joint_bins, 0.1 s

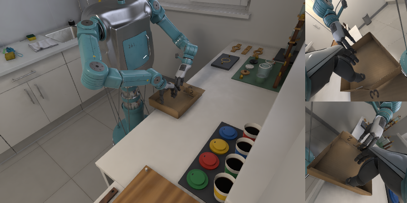R joints 81 39 -107 109 72 -33 -5, 395 -65 70, 0 -1 -100, 20 98 -1, 66, tips 15 7 124, 22 88 126, 4 87 125. L joints 32 31 -44 110 62 -70 -31, 392 66 77, 1 -6 -100, -18 98 -6, 43, tips 15 -17 125, 21 -75 126, 4 -75 126. Torso joints 329. Base. Camera 902 -749 743, -52 57 -63, 78 63 -7

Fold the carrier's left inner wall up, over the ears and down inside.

119 122 134 125 107 123 151 185 128 128 128 128 128 128 128 128 128 119 143 139 127 156 132 99 83 128 128 128 128 128 128 128 128 128 128 128 128 128
